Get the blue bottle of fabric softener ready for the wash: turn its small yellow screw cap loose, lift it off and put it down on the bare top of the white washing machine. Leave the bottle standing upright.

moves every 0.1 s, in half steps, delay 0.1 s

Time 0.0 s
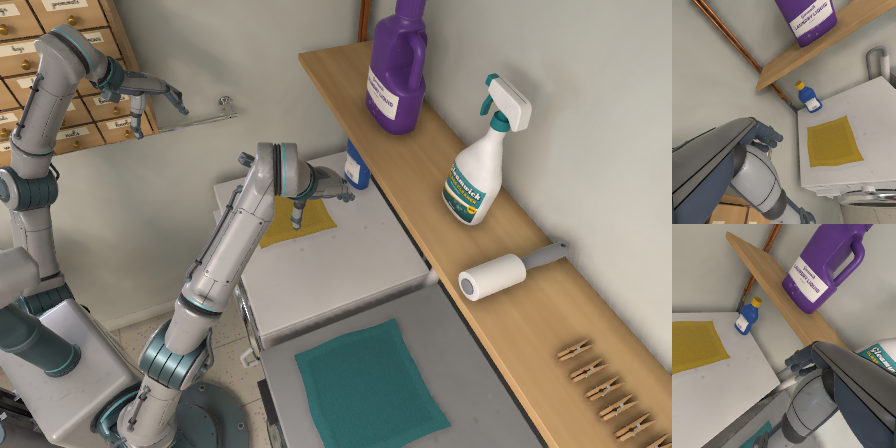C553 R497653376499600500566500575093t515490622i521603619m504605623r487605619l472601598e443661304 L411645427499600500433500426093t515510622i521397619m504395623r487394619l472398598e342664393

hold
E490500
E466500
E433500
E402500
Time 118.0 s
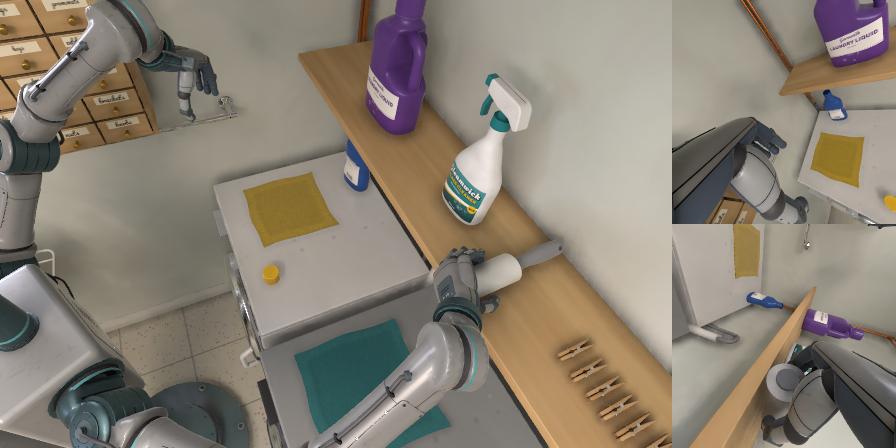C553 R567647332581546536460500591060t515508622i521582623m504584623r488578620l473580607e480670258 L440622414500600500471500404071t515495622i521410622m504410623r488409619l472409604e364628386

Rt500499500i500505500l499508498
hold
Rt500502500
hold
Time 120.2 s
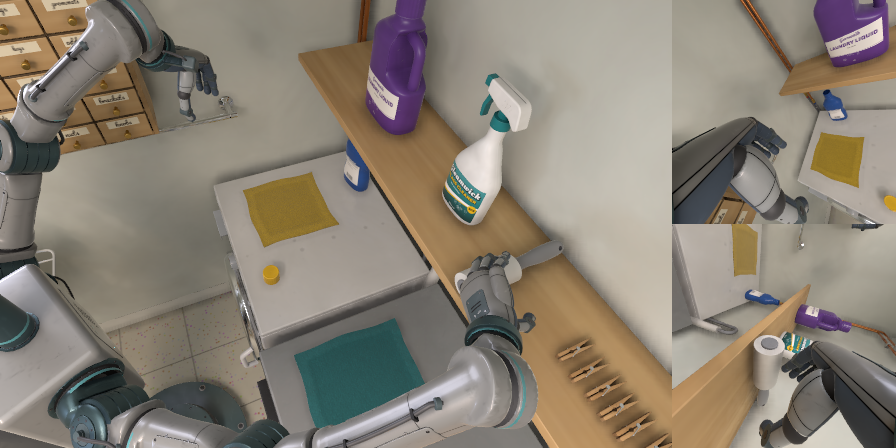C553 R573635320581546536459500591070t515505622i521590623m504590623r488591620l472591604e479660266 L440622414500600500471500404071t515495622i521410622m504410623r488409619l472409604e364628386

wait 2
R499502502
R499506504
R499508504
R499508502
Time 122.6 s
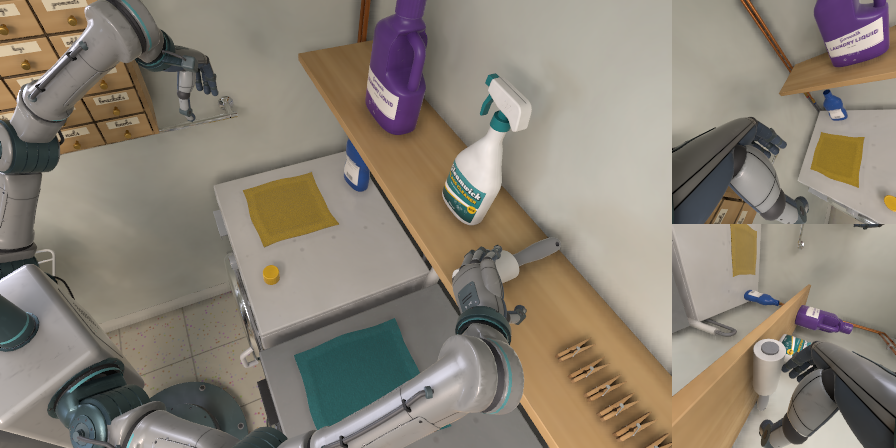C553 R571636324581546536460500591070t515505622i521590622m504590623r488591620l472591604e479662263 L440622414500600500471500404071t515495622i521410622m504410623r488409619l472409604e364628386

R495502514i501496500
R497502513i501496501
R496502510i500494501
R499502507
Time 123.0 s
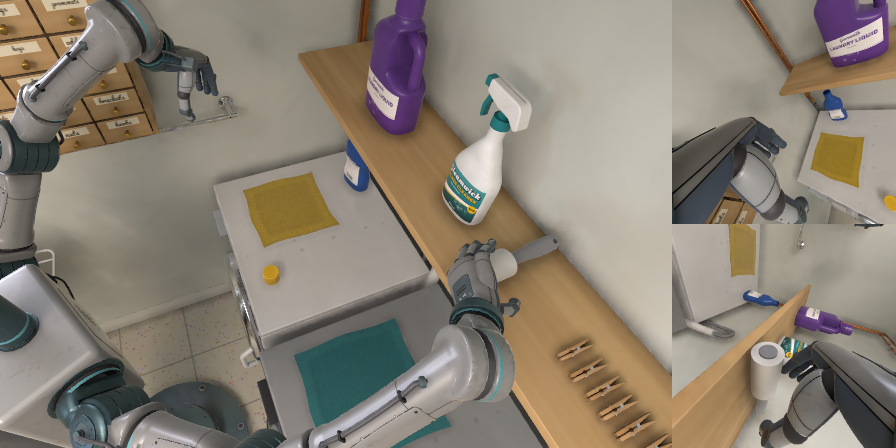C553 R569636327581546536460500591068t515505622i521586623m504590623r488591620l472591604e479663263 L440622414500600500471500404071t515495622i521410622m504410623r488409619l472409604e364628386

hold
hold
Ri501500500
hold
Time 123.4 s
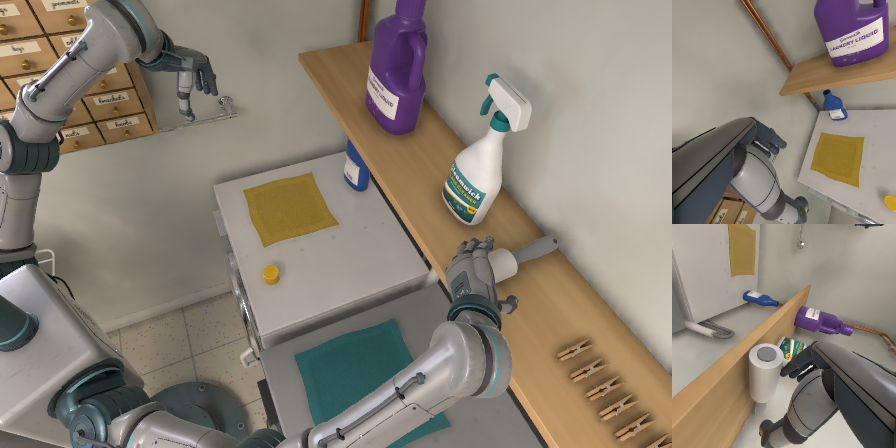C553 R569637328581546536459500591066t515505622i521581623m504590623r488591620l472591604e479663263 L440622414500600500471500404071t515495622i521410622m504410623r488409619l472409604e364628386

hold
R502500501i500501500
R503494500
R503484500
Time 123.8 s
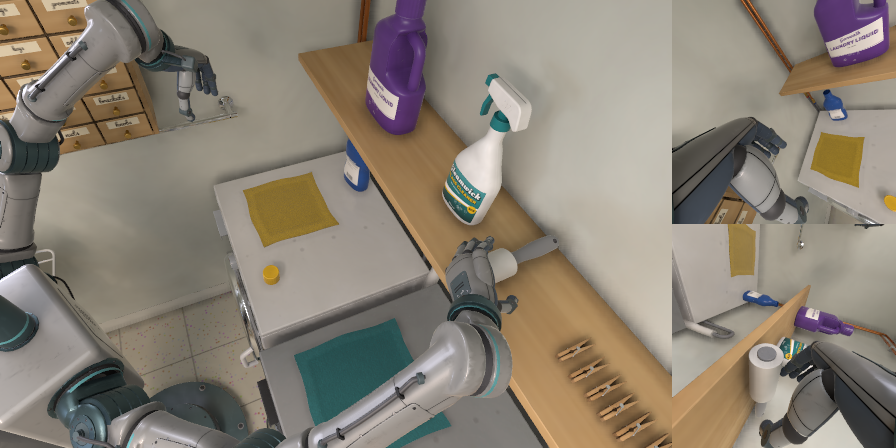C553 R569636328581546536459500591066t515505622i521582623m504590623r488591620l472591604e479663263 L440622414500600500471500404071t515495622i521410622m504410623r488409619l472409604e364628386

R491476498i500503500
R478472491i500506500
R458474481i500506499
R437484471
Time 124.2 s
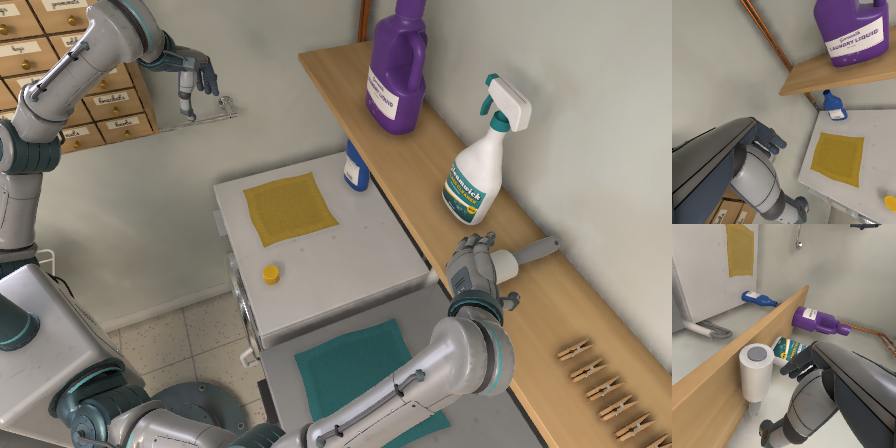C553 R567632327581546536459500591068t515505622i521586623m504590623r488591620l472591604e479660264 L440622414500600500471500404071t515495622i521410622m504410623r488409619l472409604e364628386

R424496465
R421504465i500501500
R421510465
R423518467
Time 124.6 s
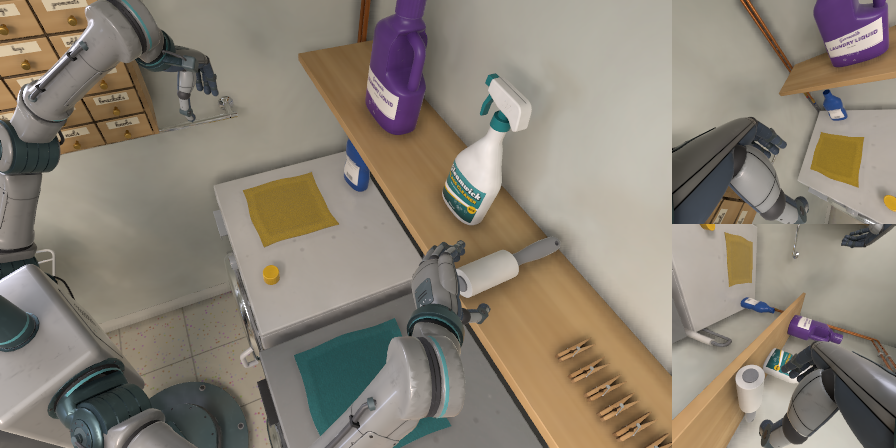C553 R552630320582545536460500592070t515505622i521589623m504590623r488591620l472591604e476668250 L440622414500600500471500404071t515495622i521410622m504410623r488409619l472409604e364628386

R432518472
R443516477
R462512485
hold
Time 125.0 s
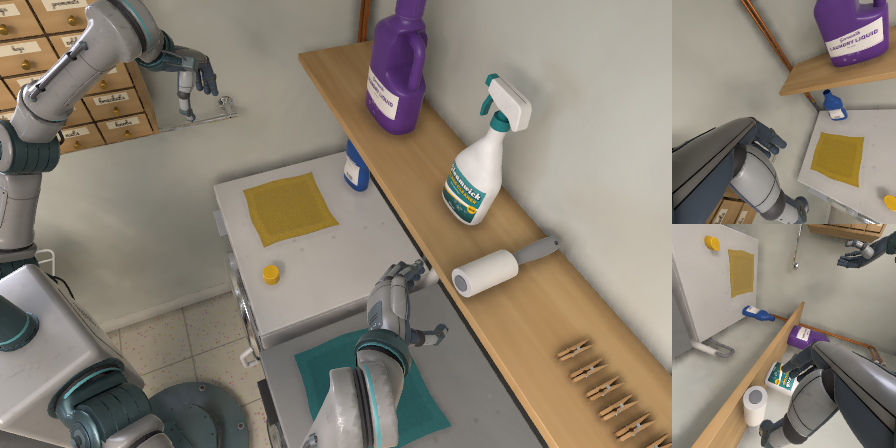C553 R537634314582545536460501592070t515505622i521590623m504590623r488591620l472591604e472677241 L440622414500600500471500404071t515495622i521410622m504410623r488409619l472409604e364628386

hold
R502500501
hold
hold
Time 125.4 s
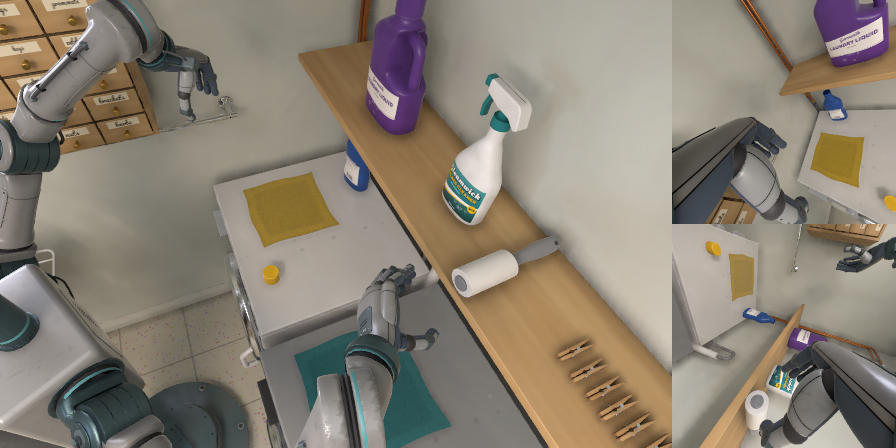C553 R535634313581546536459500591070t515505622i521590623m504590623r488591620l472591604e471678240 L440622414500600500471500404071t515495622i521410622m504410623r488409619l472409604e364628386

R516496506
R535492512
R556492518
R572490521
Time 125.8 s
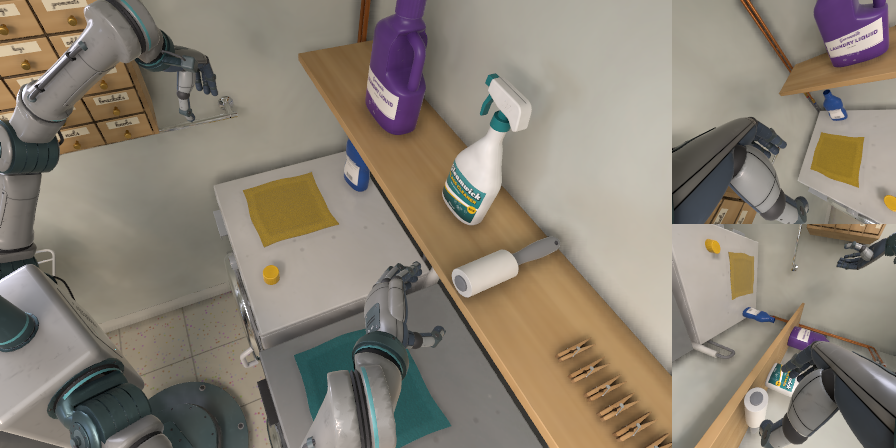C553 R538634314581546536459500591070t515505622i521590623m504590623r488591620l472591604e472676242 L440621414500600500471500404071t515495622i521410622m504410623r488409619l472409604e364628386

R579492519
R579494516
R580500515e519466557
R579504513
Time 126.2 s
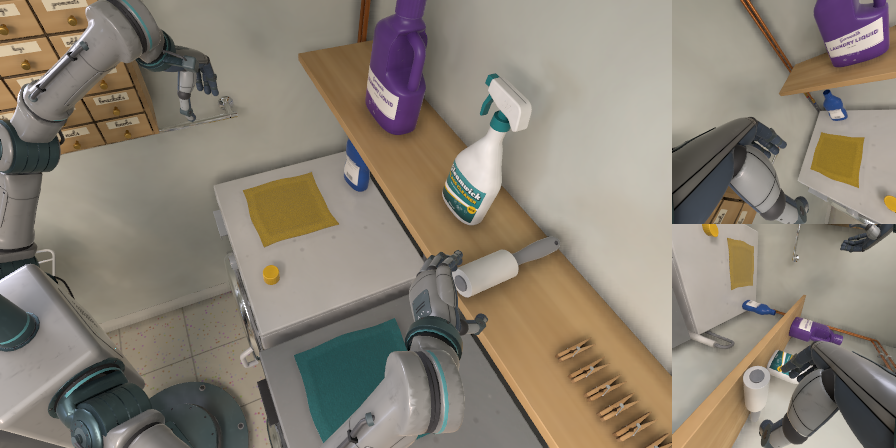C553 R557632319581546536459500591070t515505622i521590623m504590623r488591620l472591604e477665254 L440622414500600500471500404071t515495622i521410622m504410623r488409619l472409604e364628386

R567510511
R552512508
R533514505
R519512503
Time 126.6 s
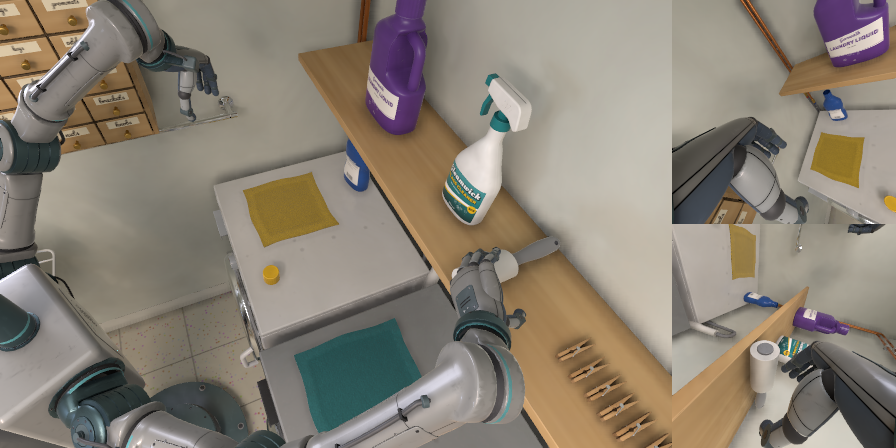C553 R570634321581546536459500591070t515505622i521590623m504590623r488591620l472591604e479661263 L440622414500600500471500404071t515495622i521410622m504410623r488409619l472409604e364628386

R509506502
hold
hold
hold
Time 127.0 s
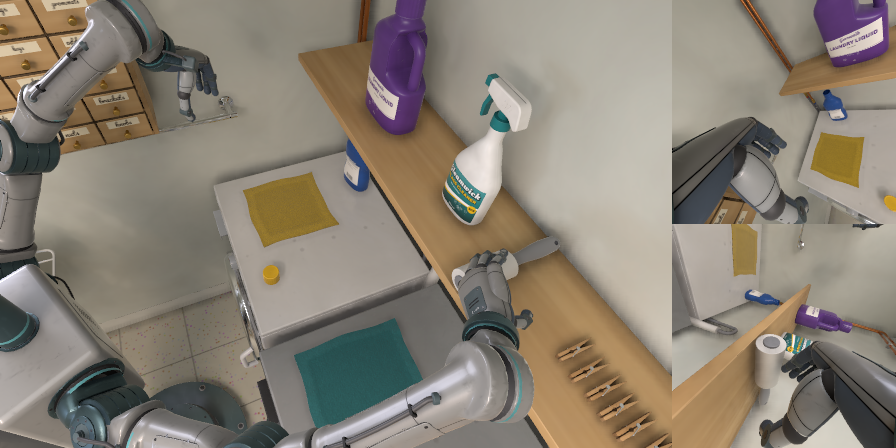C553 R572635321581546536459500591070t515505622i521590623m504590623r488591620l472591604e479660265 L440622414500600500471500404071t515495622i521410622m504410623r488409619l472409604e364628386

hold
R498502499
R500506500
R500506500
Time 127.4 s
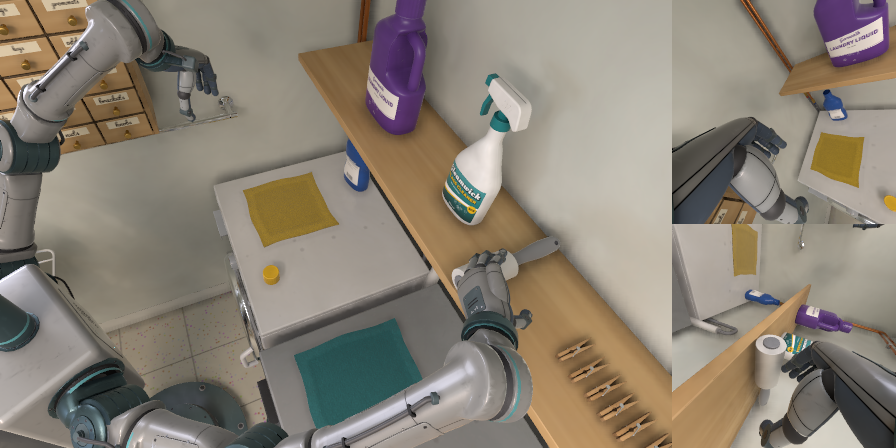C553 R572636321581546536460500591070t515505622i521590623m504590623r488591620l472591604e479661265 L440622414500600500471500404071t515495622i521410622m504410623r488409619l472409604e364628386

R500506500
R500506500
hold
R500498500
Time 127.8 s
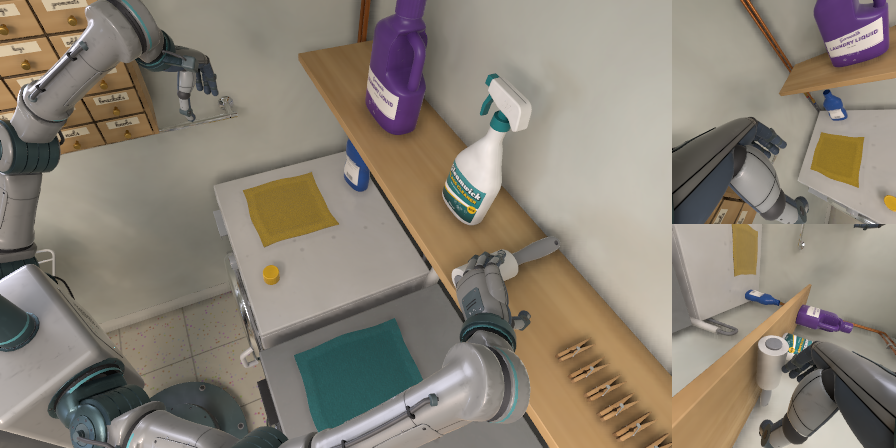C553 R572637321581546536460500591070t515505622i520590623m504590623r488591620l472591604e479662264 L440622414500600500471500404071t515495622i521410622m504410623r488409619l472409604e364628386

hold
hold
hold
R501500498
hold
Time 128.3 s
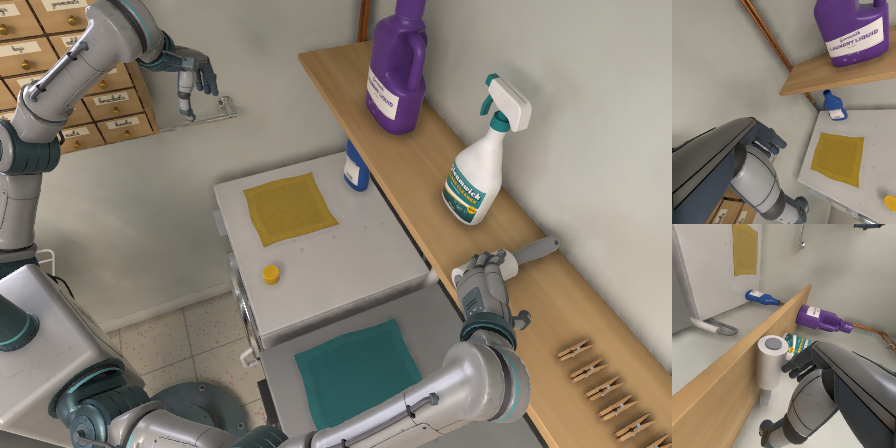C553 R572636321581546536460500591070t515505622i521590623m504590623r488591620l472591604e479661264 L440622414500600500471500404071t515495622i521410622m504410623r488409619l472409604e364628386

R500500503
R498500506
R496500510
R494500513
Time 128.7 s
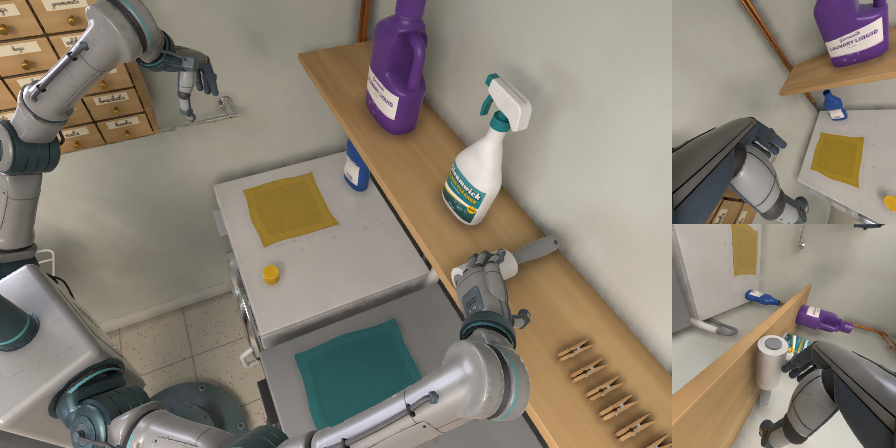C553 R572636322581546536460500591070t515505622i521590623m504590623r488591620l472591604e479661264 L440622414500600500471500404071t515495622i521410622m504410623r488409619l472409604e364628386

R493500517
R493500517
R493500517
R491500519
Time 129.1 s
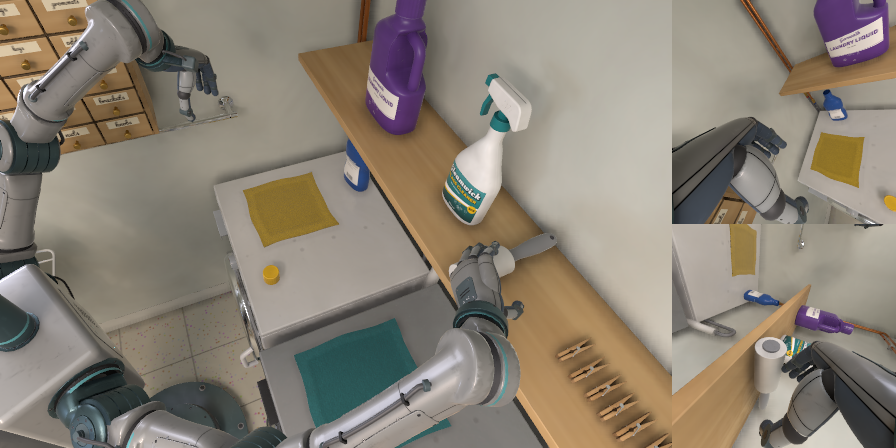C553 R570636326581546536460500591070t515505622i521590623m504590623r488591620l472591604e479662264 L440622414500600500471500404071t515495622i521410622m504410623r488409619l472409604e364628386

R494500519
R495500517
R495502514
R495502512
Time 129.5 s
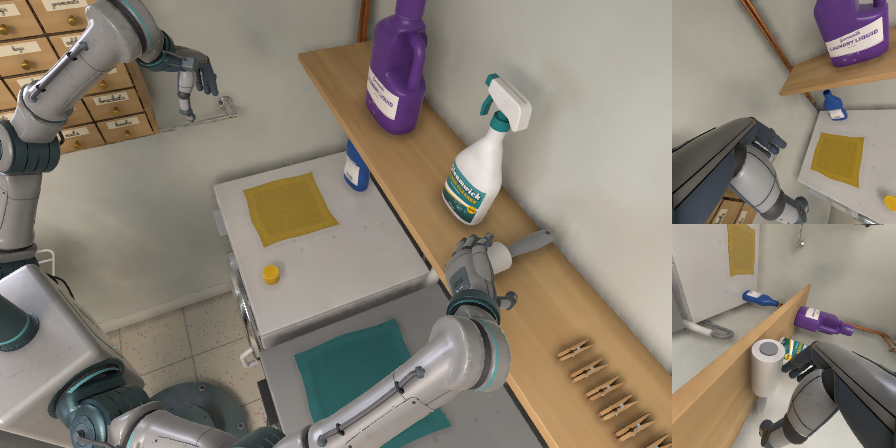C553 R569636330581546536460500591070t515505622i521590623m504590623r488591620l472591604e479662264 L440622414500600500471500404071t515495622i521410622m504410623r488409619l472409604e364628386

hold
R499500502
hold
hold
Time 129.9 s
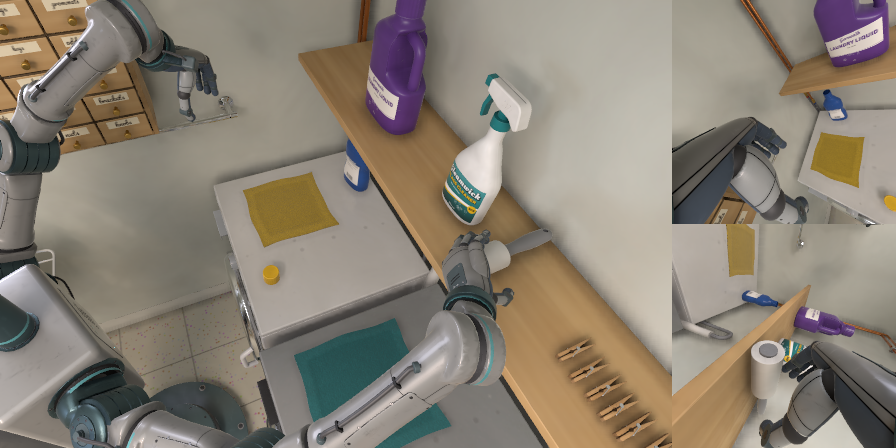C553 R568636331581546536460500591070t515505622i521590623m504590623r488591620l472591604e479662264 L440622414500600500471500404071t515495622i521410622m504410623r488409619l472409604e364628386

R500498500
R500496500
R500488500
R498480499
R488474495
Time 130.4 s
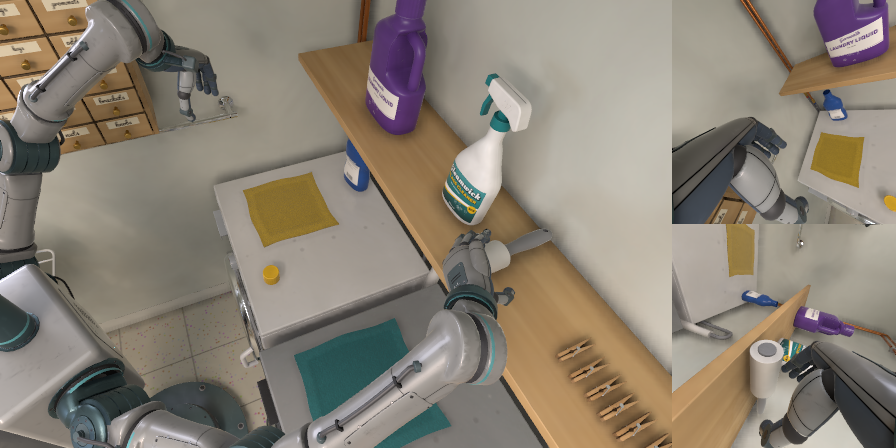C553 R568635331581546536460500591070t515505622i521590623m504590623r488591620l472591604e479661264 L440622414500600500471500404071t515495622i521410622m504410623r488409619l472409604e364628386

R472474489
R449480479
R430488468
R423498464
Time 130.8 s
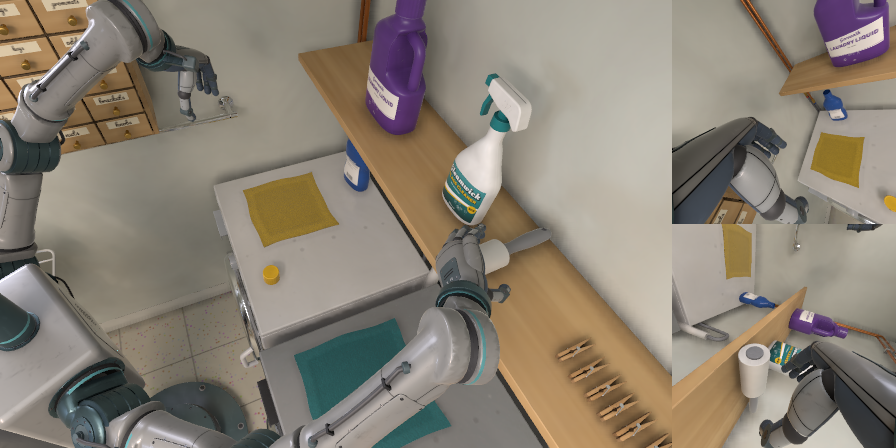C553 R562630329581546536460501591070t515505622i521590623m504590623r488591620l472591604e478661261 L440622414500600500471500404071t515495622i521410622m504410623r488409619l472409604e364628386

R420508464
R420516467
R426520469
R437518474
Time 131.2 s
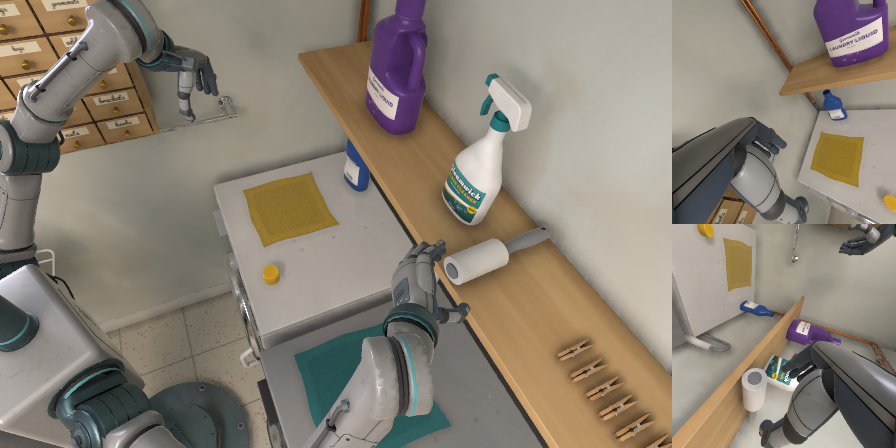C553 R542632320582545536460501592070t515505622i521590623m504590623r488591620l472591604e473673244 L440622414500600500471500404071t515495622i521410622m504410623r488409619l472409604e365628386

R452514479
R472508489
hold
R502502501
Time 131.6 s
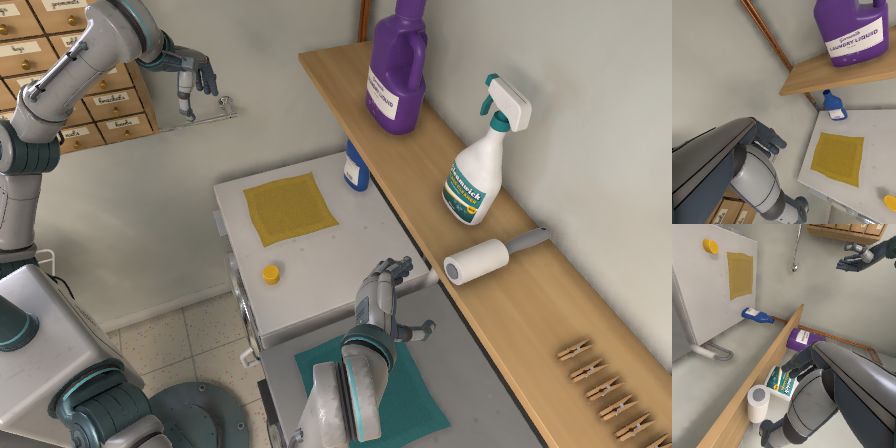C553 R534634316582545536460500591070t515505622i521590623m504590623r488591620l472591604e472677241 L440622414500600500471500404071t515495622i521410622m504410623r488409619l472409604e365628386

hold
hold
hold
hold
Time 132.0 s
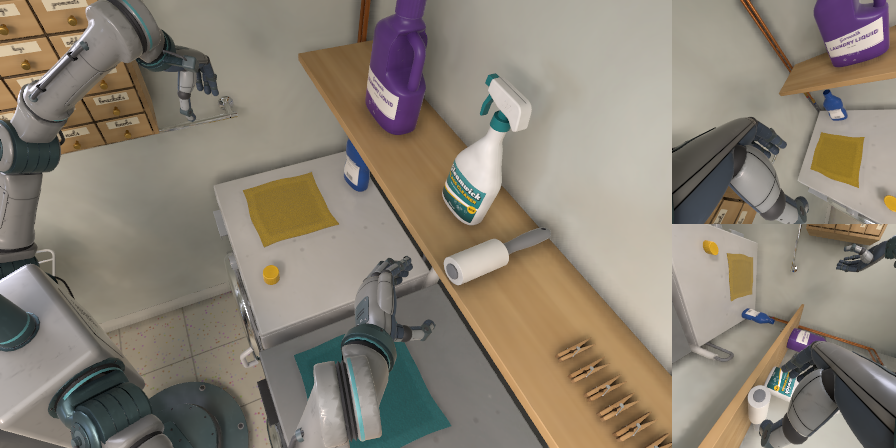C553 R534634316581546536459500591070t515505622i521590623m504590623r488591620l472591604e472677241 L440622414500600500471500404071t515495622i521410622m504410623r488409619l472409604e364628386

hold
R500500500
hold
hold
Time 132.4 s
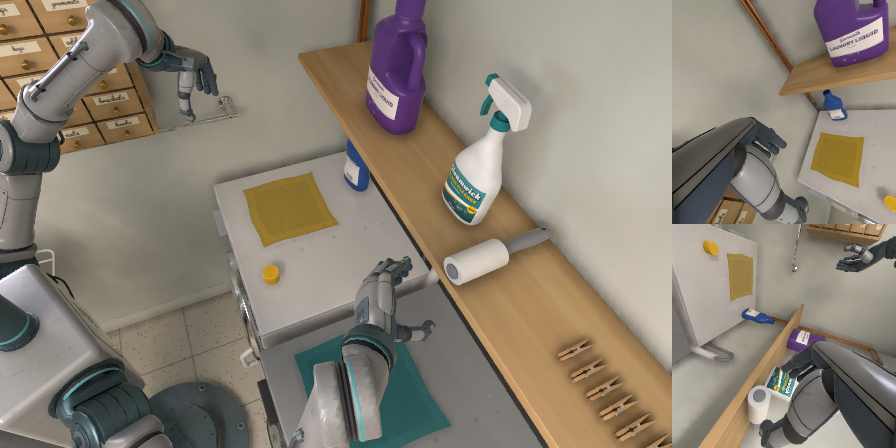C553 R534634316581546536459500591070t515505622i521590623m504590623r488591620l472591604e472677241 L440622414500600500471500404071t515495622i521410622m504410623r488409619l472409604e364628386

hold
hold
hold
hold
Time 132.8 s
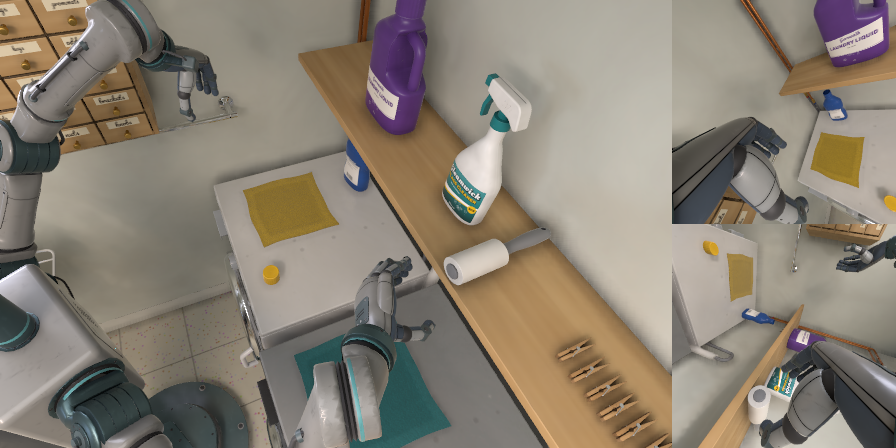C553 R534634316581546536459500591070t515505622i521590623m504590623r488591620l472591604e472677241 L440622414500600500471500404071t515495622i521410622m504410623r488409619l472409604e364628386

done
